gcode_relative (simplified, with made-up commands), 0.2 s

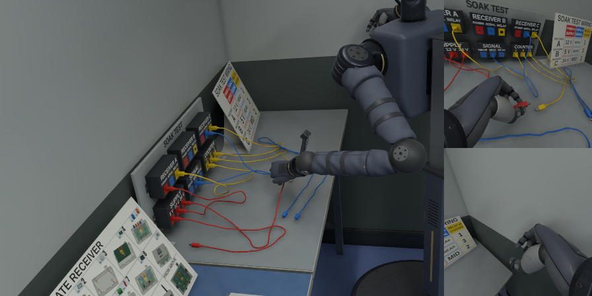R 535 -276 383, 41 52 -75, 89 -40 21, 13, tips 15 27 124, 15 66 126, 6 44 74, -10 40 66, -22 39 59. L 251 382 77, 50 -49 -71, -72 -69 -3, 0, tips 16 -35 124, 16 -57 126, 7 -44 63, -10 -41 57, -22 -41 51. Base. Camera -1081 1211 953, 82 -37 -43, -47 -87 -15

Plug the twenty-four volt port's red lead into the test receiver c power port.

T1 G91 G1 X0.0 Y0.0 Z0.0 A0.0 B0.0 C0.0 S12.7
T2 G91 G1 X6.4 Y13.8 Z40.6 A-0.4 B-2.9 C5.8 S0.0
T2 M100 (thumb) 0.9 -4.4 -1.9
T2 M100 (index) 1.0 3.9 -2.0
T2 M100 (ring) -0.9 -0.6 -0.6
